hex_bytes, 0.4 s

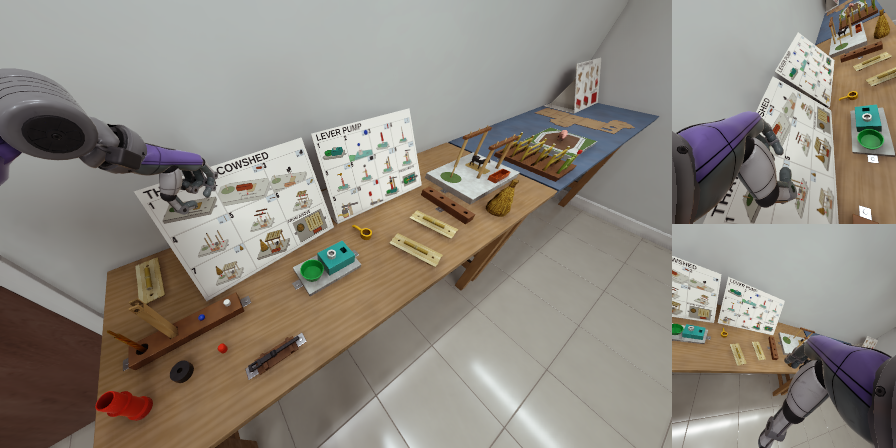R 400 79 118, 0 100 0, 0 0 100, 96, tips 15 -12 123, 21 106 124, 4 106 125, -13 107 122. L -265 281 342, 0 100 -1, -30 -1 -95, 11, tips 17 -28 107, 18 -65 108, 6 -43 74, -10 -40 66. Base. Head 0 45. Camera 549, 0 70 71, 100 0 0

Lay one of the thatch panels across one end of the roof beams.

800800800800800800000800800800800800800800800800800800800800800800800800800E268008008008008008008008008008008008006DAACB7F8800800
